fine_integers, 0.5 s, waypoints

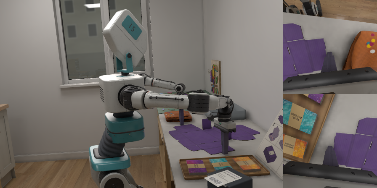R 500 -281 12, 0 -1 -100, 1 100 -1, 0. L 507 280 12, 0 0 -100, 1 100 0, 0. Base. Camera -211 -1413 559, 25 95 -17, 96 -26 -7
49959,-28123,1205,-180,-31400,88,0,50733,27981,1244,-207,-31397,-36,0,0,0,0

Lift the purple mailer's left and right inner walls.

49977,-27268,1361,-190,-31426,91,0,50640,27124,1356,-206,-31408,-31,0,-8,0,1
